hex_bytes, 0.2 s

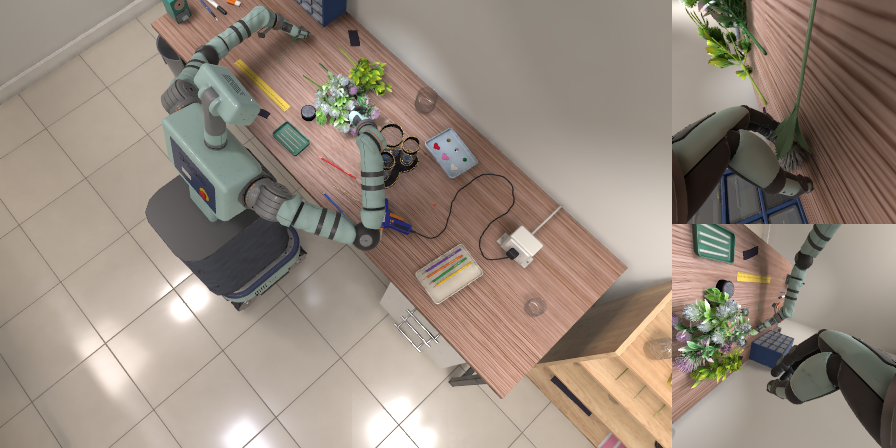R 111 1432 870, 45 57 68, -83 0 55, 4, tips 13 31 104, 18 47 105, 3 47 105. L -133 1734 1445, 38 71 59, -84 0 54, 54, tips 13 -6 105, 18 -73 105, 3 -72 105. Base. Camera 1753, 1 95 32, 100 -1 0

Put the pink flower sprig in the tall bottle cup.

800800800800800800F278008008008008008008008008008007FE812800800800549800800800800800800800800800800800800
